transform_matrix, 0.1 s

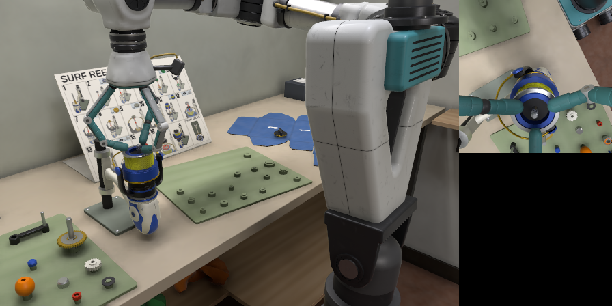R 401 155 173, 1 0 -100, -49 87 -1, 31, tips 0 -22 166, 20 10 167, -19 11 167. Camera -204 550 486, 63 -67 -39, -73 -69 1
matrix: -0.872 -0.490 0.007 0.401 -0.490 0.872 -0.002 0.155 -0.006 -0.005 -1.000 0.173; gripper: 0.031; thumb: 0.000 -0.022 0.166; index: 0.020 0.010 0.167; middle: -0.019 0.011 0.167

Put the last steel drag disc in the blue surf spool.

matrix: -0.872 -0.490 0.007 0.401 -0.490 0.872 -0.002 0.155 -0.005 -0.006 -1.000 0.173; gripper: 0.034; thumb: 0.000 -0.024 0.167; index: 0.020 0.011 0.167; middle: -0.020 0.011 0.167
